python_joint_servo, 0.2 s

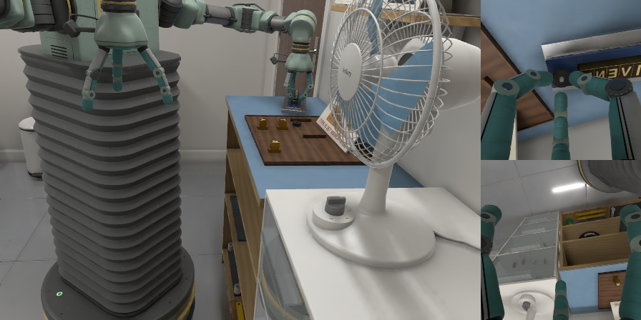R joints 99 54 -80 126 -120 126 120, 384 -240 199, 0 0 -100, 0 100 0, 142, tips 0 -82 147, 71 41 147, -71 41 147. L joints 54 79 -54 103 -133 112 120, 398 499 63, 0 0 -100, -70 71 0, 25, tips 0 20 146, 17 -10 146, -18 -10 147. Torso joints 360. Base. Camera 950 -710 391, -49 77 -41, 83 55 5
right.servo_j([1.728, 0.936, -1.394, 2.193, -2.089, 2.194, 2.087])
right.gripper.move(0.142)
right.move_thumb(0.000, -0.082, 0.147)
right.move_index(0.071, 0.041, 0.147)
right.move_middle(-0.071, 0.041, 0.147)
left.servo_j([0.946, 1.385, -0.942, 1.797, -2.317, 1.954, 2.088])
left.gripper.move(0.025)
left.move_thumb(0.000, 0.020, 0.146)
left.move_index(0.017, -0.010, 0.146)
left.move_middle(-0.018, -0.010, 0.147)
torso.move(0.360)
base.move(0.000, 0.000, 0.000)

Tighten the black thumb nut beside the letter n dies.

left.servo_j([0.891, 1.374, -0.893, 1.791, -2.333, 1.955, 2.494])
